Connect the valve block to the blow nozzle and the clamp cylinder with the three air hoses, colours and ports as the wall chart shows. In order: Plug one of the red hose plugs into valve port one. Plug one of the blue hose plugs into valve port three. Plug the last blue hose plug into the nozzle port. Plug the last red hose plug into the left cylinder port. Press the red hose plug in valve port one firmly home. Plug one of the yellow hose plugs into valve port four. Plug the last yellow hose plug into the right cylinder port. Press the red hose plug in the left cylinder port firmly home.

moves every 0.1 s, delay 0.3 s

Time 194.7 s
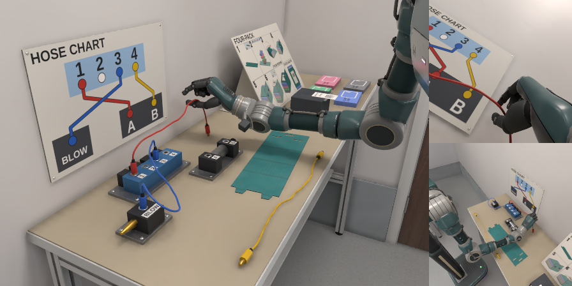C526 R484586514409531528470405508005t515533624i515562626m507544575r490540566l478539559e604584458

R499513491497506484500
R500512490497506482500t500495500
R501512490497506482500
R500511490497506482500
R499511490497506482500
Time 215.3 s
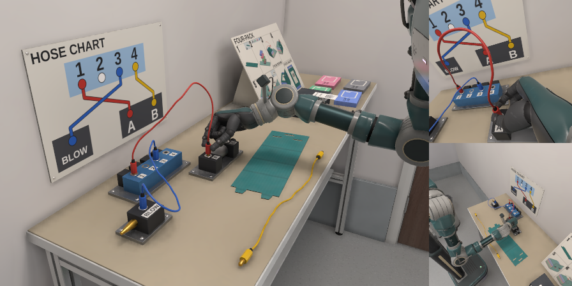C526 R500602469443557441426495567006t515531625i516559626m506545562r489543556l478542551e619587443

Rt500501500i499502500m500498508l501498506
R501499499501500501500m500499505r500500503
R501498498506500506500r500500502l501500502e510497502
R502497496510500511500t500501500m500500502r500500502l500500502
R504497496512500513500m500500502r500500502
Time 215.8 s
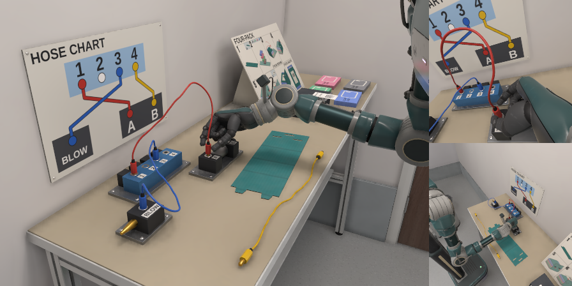C526 R500602469443557441426495567012t515528624i516565625m506543569r490540561l478540556e619587443

R504496496513500514500m500500502r500500502
R503496496513500514500m500500502r500500502
R502498497512500512500m500500502r500500502l501499501
R501499498508500508500m500500502
hold
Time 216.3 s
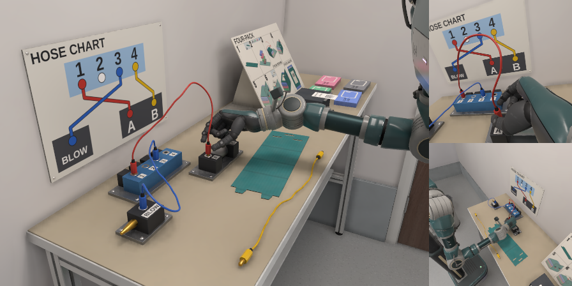C526 R501600469431554451430467563010t515529624i516565626m506544572r490540564l478540559e625585442

hold
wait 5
R500500498
R499501497t500502500i500497500
Rt500505500i500495500
R500500498i500494500
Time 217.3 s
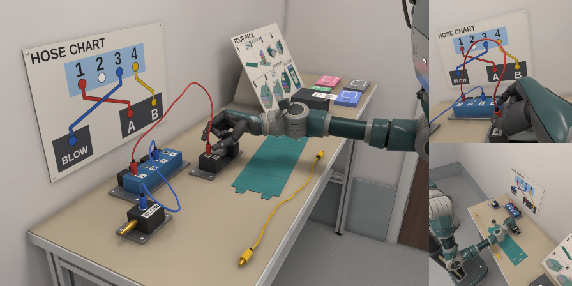C526 R501600469426551456433455560010t515529624i516565626m506543574r490540566l479539560e627585442

Rt500504500i500494500
Rt500504500i501494500
Rt500504500i500499500
Rt500505498i501493497l500500499
Rt501516494i503482493m500500498r500501498l500500498
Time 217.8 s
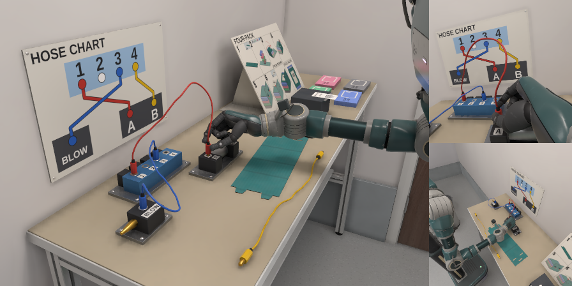C526 R501600468426551456433455560003t515533624i516560626m506543574r490540566l479539560e627585441

Rt502525489i505472487m500500497r500500497l501500497
Rt503529487i506470485m500500497
Rm500500497r500500497l501501497
R500500499m500500497r500500497
R500501500499500499500m500500497l501500497
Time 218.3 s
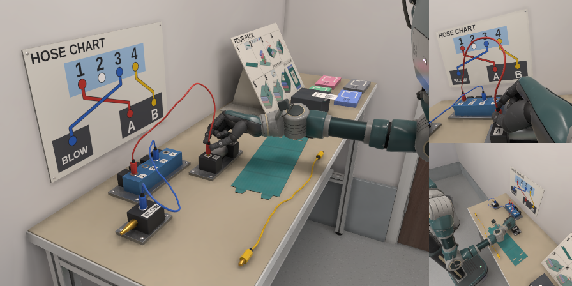C526 R501600468426551456433455560000t516535624i516556625m506544572r490541564l479539558e627585441

R500503500498500498500m500500497r500500497l500500498
R499505501498500497500
R499505500m500500497r500501497l500500498
hold
Rm500500497r500501498l500501498
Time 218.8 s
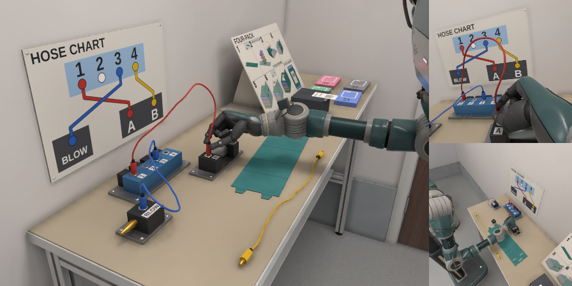C526 R501600468427552455433457560000t516536624i516556625m507544568r490540560l479539554e627585442

hold
hold
Rm500501498r500501499l500501499
hold
R499507497
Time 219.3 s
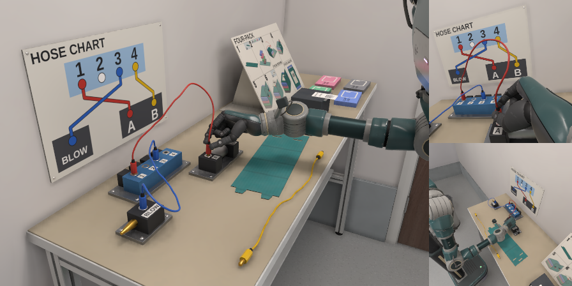C526 R501600469428552455432459561000t516536624i516556625m507544564r490541557l478540552e627585443

R499509496r499501499l500501500
R499510496
R500510498
R500511499
hold
R499510498
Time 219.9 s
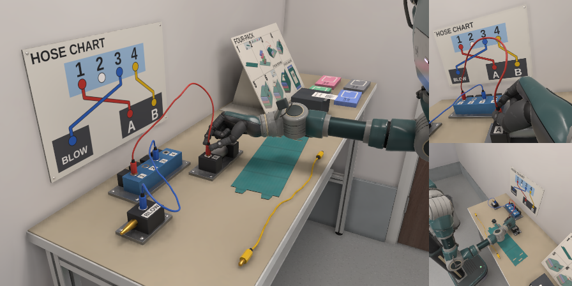C526 R501601468427552455433458561000t516537624i517557625m507545562r490543556l478542551e627585442

R498507498
R498507498
R498507499
R499507498
R500507497
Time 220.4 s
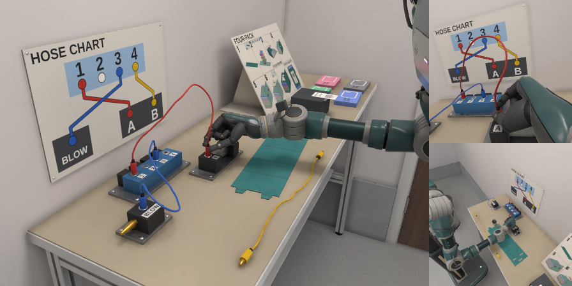C526 R500602468427552455433458561000t517537623i517557626m507545562r490543556l478542551e626585442

hold
hold
hold
R500505498
R501502498
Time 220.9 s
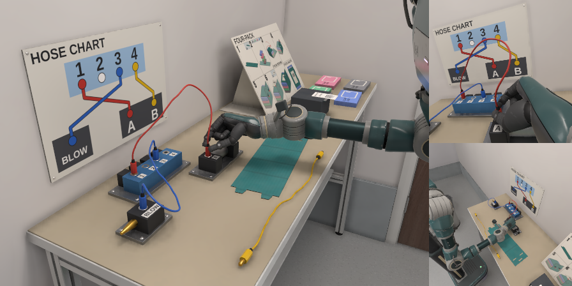C526 R500602468427552455433458561000t517537623i517557626m507545562r490543556l478542551e626585442

R501499499
R501497499
R501496499
R501496499
hold
hold
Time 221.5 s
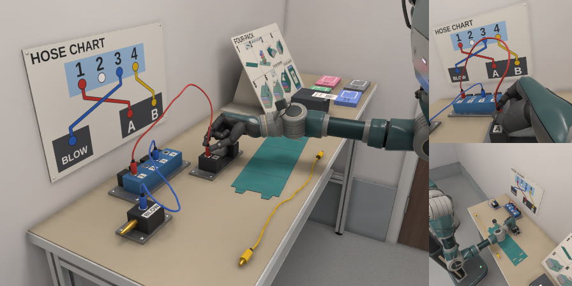C526 R501602468428553455432459561000t516537624i516557625m507545562r490543556l478542551e627585443

hold
hold
R501495500
R502495500
hold
R501496499
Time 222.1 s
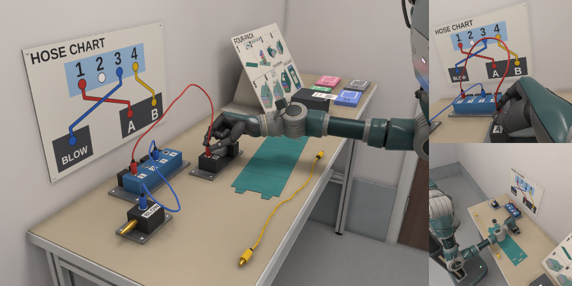C526 R501601468428553455432459561000t515536624i516556625m507545562r490543556l478542551e627585443

hold
hold
R501499499
R501501499i506472486
Rt503521492i504480491m500500502r500499502l500499501
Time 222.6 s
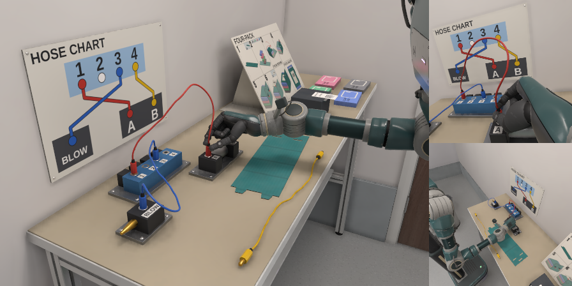C526 R501601468428553455432459561000t515536624i516556625m507545562r490543556l478542551e627585443

R501501499500500500500t501505498i501496497m500499504r500498507l501498505
Rt500494501i499508500m500499510r500498506
R501500499t500492501i499509500m500499506
Rt499492501i499509501r500500502l500500502
Rt500495500i500505500m499500502r500500502l500500502
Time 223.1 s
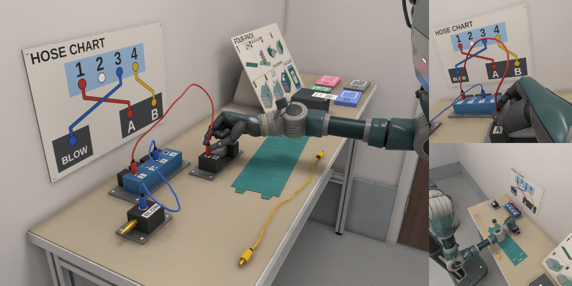C526 R501601468428552455432459561000t515535624i516557625m507545564r490541558l478541552e627585443

Rt500499500i500501500
R501500499r500500502l500500502
R501498500499500498500m500500502r500500502
R502495502497500496500m500500502l501500501
R506493507493500493500
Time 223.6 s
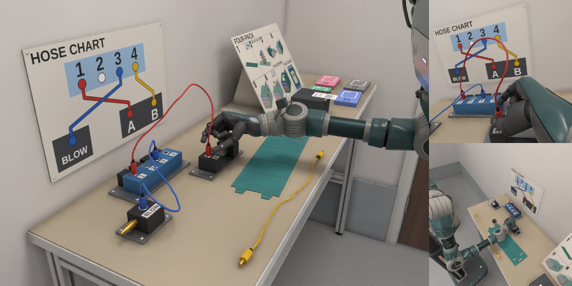C526 R501601468428552455432459561013t515527624i515566625m506544572r490540564l478540557e627585443

R512492513489500489500t500498500i500502500l501499501
R518489521487501486500r500500501
R521488524488501486500t500498500
R515491516492500491500
R506496505
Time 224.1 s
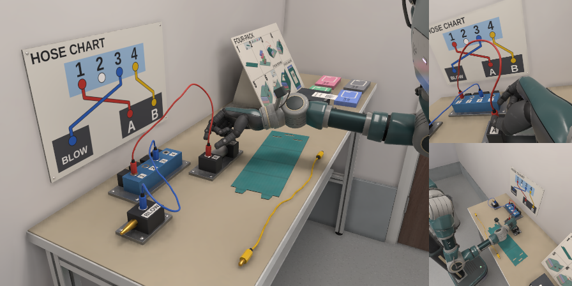C526 R504599472433555449428472564012t515528625i515566625m506543574r490540566l479540559e628583447

hold
hold
hold
hold
R500501499
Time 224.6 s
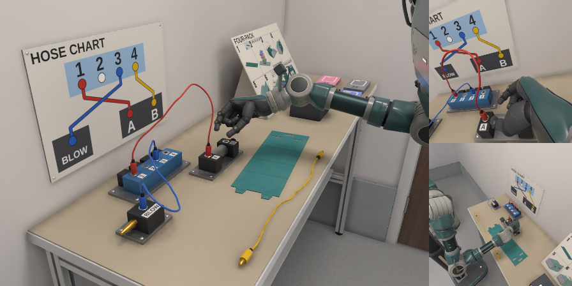C526 R510596478441557443426490567015t515526625i516568625m506544574r490540566l479539560e630581453

R499502499
hold
hold
hold
R512497488501502500500t500501500i499500500
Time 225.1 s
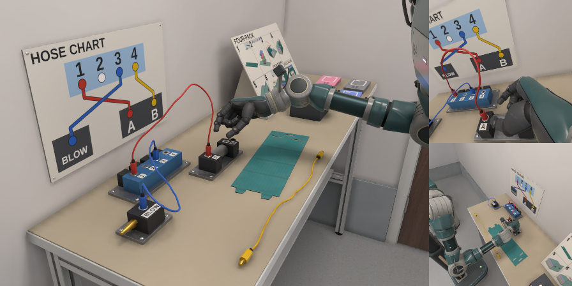C526 R509597478441557443426490566015t515526625i516568625m506544574r490540566l479539560e630581453

R521494476502504500500
R519494461504506501500
R506494453505507502500e516501456
R490497450504508502500e503504459
R477498453504508501500e488508461
R466499457504508501500e474511460
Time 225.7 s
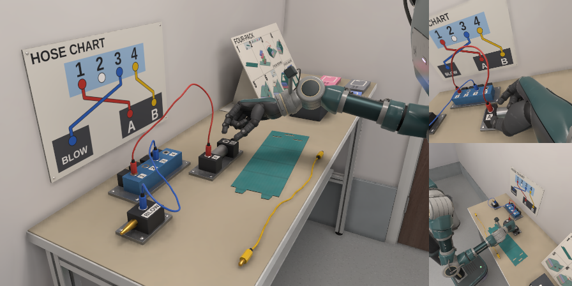C526 R515595470438558448430487570014t515526625i515568625m506544574r490540566l479539560e637581443

R461499462505508501500e466511463
R456501469505508501500e460510468
R452502477505508501500e455509475
R449503486505507501500e452508487
R449504495505506501500e453507498
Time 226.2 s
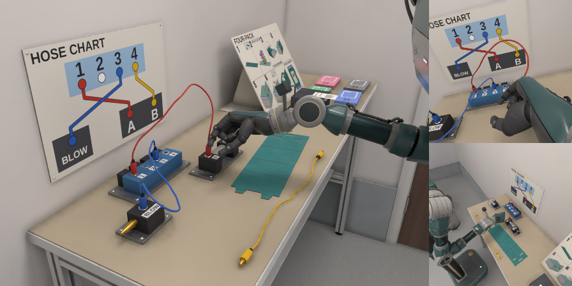C526 R503594447430560462441480578014t515527625i515568625m506544574r490540566l479539560e630585420

R453505502505505501500e456505506
R459505506504505501500e461503509
R468505507503504500500e469501509
R476504505503503500500e476500508
R487502502e487500505
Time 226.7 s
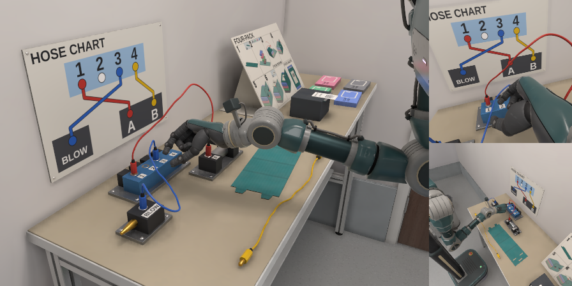C526 R477596441424561476451472583014t515527625i515568625m506544574r490540566l479539560e606589415

R496500500
hold
hold
hold
R495502502503500502500t500501500i500499500e497500504
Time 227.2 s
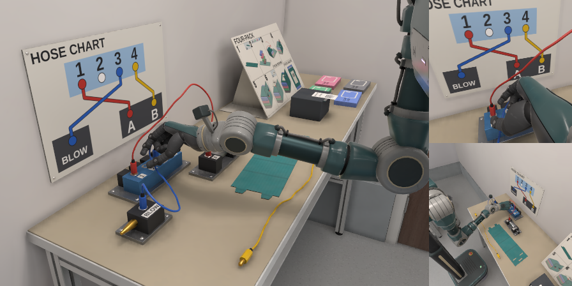C526 R466598444423561481455469584014t515527625i515568625m506544574r490540566l479539560e595589418

R490503504507500504500t500502500i500498500e493500506
R486505502508500504500t501506499i501495499r500500499e490500504
R486505499507500504500t500502500i500498500r501500500e489499501
R488504496505500503500t500505499i500495499r500500499e490499498
R492502496504500502500t500509498i501491498m500500497r500500497l500500498e492498496
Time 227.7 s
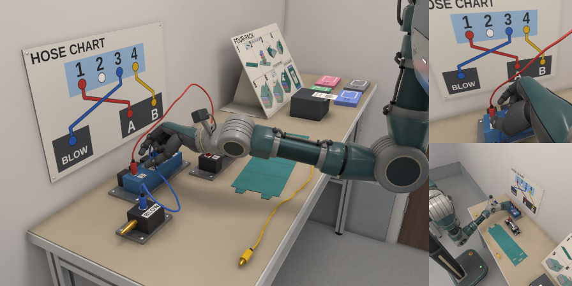C526 R464598445422560484456464582013t515527625i515567625m506544574r490540566l479539560e594589419

R496501497t500499500i499500500m500500501r499500500l500501500
Ri500503501m500500501r500500501l500500501
Rt499494501i499505501l500500501
hold
Rt500499500i500501500
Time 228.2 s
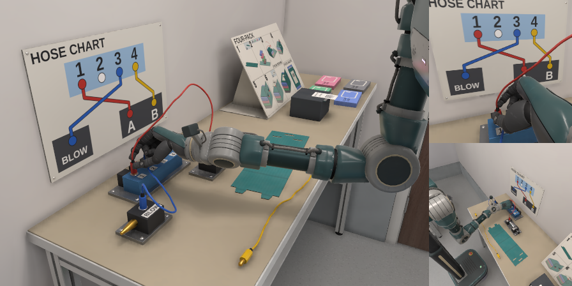C526 R458600445419558489458456579002t515535623i516560624m506543572r490540564l479539558e590589418

hold
R500500498e500501503
R500501498t500504500i500497500e499501505
Rt500505500i500496500
Ri500496500
Rt500504500i500495500
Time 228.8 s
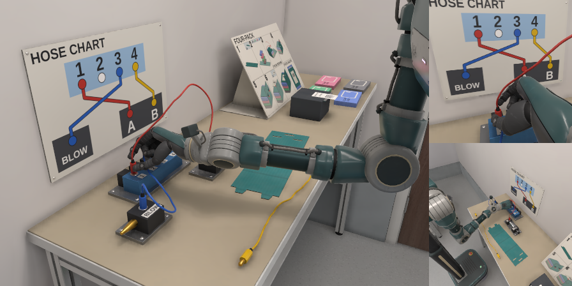C526 R458601445419558489458456579010t515529624i516565625m506544574r490540566l478539560e590589418

Rt500504500i500495500
Rt500501500i500498500
Rt501514496i502486495m500500498r500500498l501500499
Rt503525490i505475489m500500497r500500497l501500497
Rt504531486i506470485m500500497
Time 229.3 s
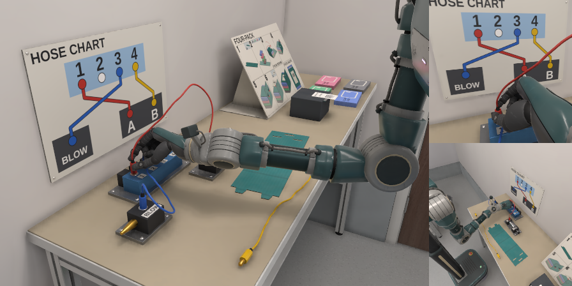C526 R458601445419558489458456579002t515534625i515560626m506543574r490540566l478539560e590589419

R501500499i506471486m500500497r500500497l501500497
R501501499499500500500t503529487m500500497r500500497l501500497e501501509
R501504499497500499500m500500497e501501514
R501506500497500498500m500500497r500500497l500500498e501501514
Rm500500497l500500498
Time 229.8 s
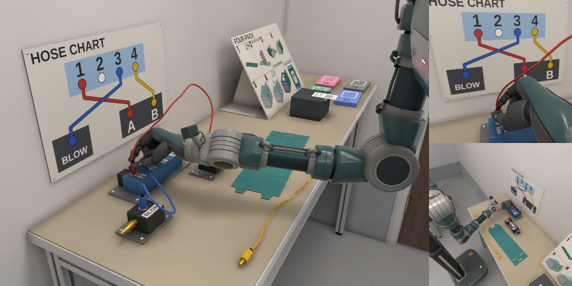C526 R458601444419558489458456579000t516537624i516558625m506544571r490540562l479539556e590589419

hold
Rm500500497r500501498l500501498
hold
hold
R502509498m500501498r499501498l500501499
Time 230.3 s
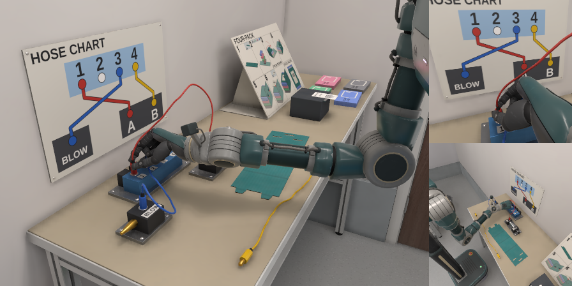C526 R458601444420558487457459581000t516537624i516558625m506544567r490540559l479539553e590589424

R503512497e503500501
R503513497e503501504
R503513498m500500499r500502499l500501499e503501505
R503514498e503501505
R503514499e503500507
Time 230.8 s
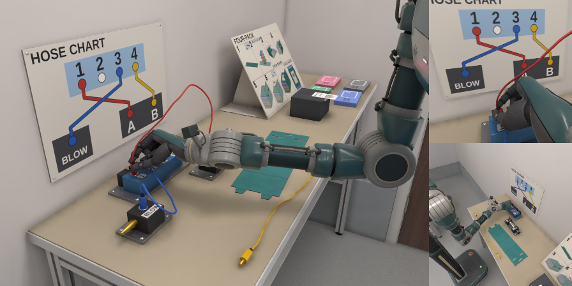C526 R458602444419557487458458580000t516538624i516559626m506545564r490542556l478541551e590589424

R501514500e501500508
R500514500e500500508
R501514500e500501509
R501514501e501500509
R501514500e502500508
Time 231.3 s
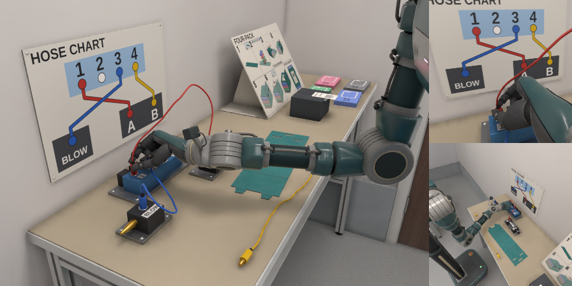C526 R458602444419557487458458580000t517540623i516560626m506545563r490543556l478542550e591589427

R502514499e502500506
Re502500504
hold
hold
hold
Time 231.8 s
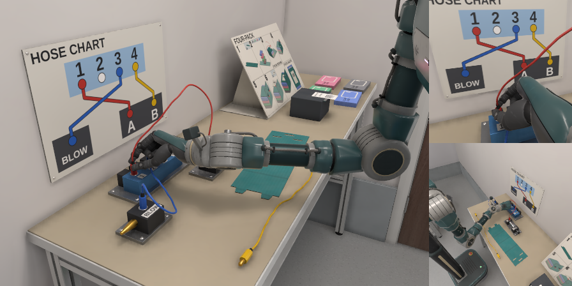C526 R458602444419557487458458580000t517540623i516560626m506545563r490543556l478542550e591589432

R501510499
R501506500e500500510
R500502501e500499516
R500498501e499498516
R500498501e499498513
R500498501e499498511
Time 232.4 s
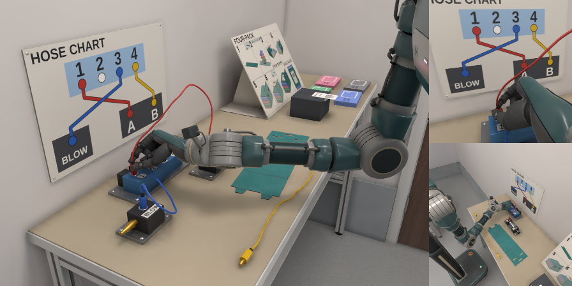C526 R458602444419558487458458580000t517539624i516560626m506545563r490543556l478542550e591589434

Re499499507
R501498500
hold
hold
R501500500
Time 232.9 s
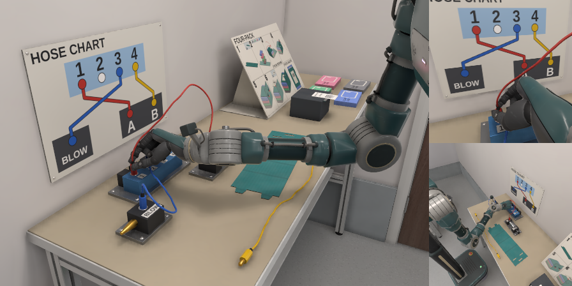C526 R458602444420559487457459581000t516538624i516558626m506545563r490543556l478542550e590589439

R501502500e499498506
Rt501519492i504478491m500500502r500499502l500499501e498498510
Rt499503498i501494497m500499504r500499504l501499503
Rt498492500i499505499m500499509r500498508l501498508e499499506
Rt498491501i498507500m500499506r500499505l501498505
Rt498491500i499508500l500499503
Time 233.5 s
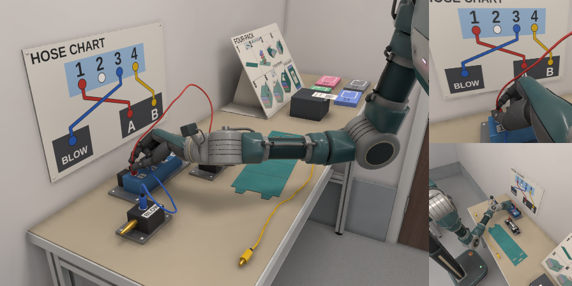C526 R458602445420559487457459581000t517537624i516558626m506545564r490543557l478541551e590588442

Rt499494500m500500503r500500502l500500502
Rt500499500i500501500l500500502
Rr500500502
R501497499498500500500m500500502r500500502l500500501e499499507
R503495501496500498500t501500500i499500500e500497513
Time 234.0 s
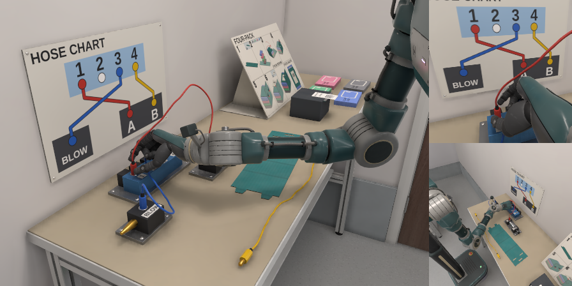C526 R458603445420559487457459581013t515527624i515567625m507543572r490541563l478539558e590588443

R509492502494500497500t500499500i500501500r500499501e505497516
R516489501493500496500r500499501l501500501
R522489494492500496500
R523489488492500496500t500499500
R515492489495500497500m499500500
